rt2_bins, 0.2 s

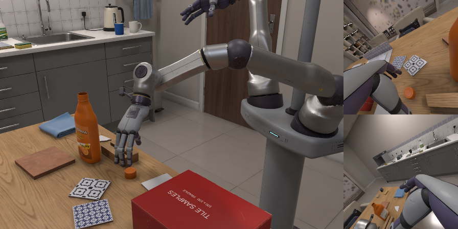R 357 -187 471, 73 48 -48, 50 -86 -9, 106, tips 16 -12 136, 28 115 137, 5 116 138, -18 116 134. L 717 95 87, -2 -3 -100, -67 -74 3, 106, tips 17 12 136, 28 -115 137, 5 -116 138, -18 -116 134. Camera 906 998 589, -32 -87 -38, -94 35 -1

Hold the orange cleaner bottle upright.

0 128 128 128 128 128 128 0 128 128 128 128 128 128 128 128 128 128 128 128 129 131 129 131 125 132 0 128 128 128 128 128 128 128 128 128 128 128 128
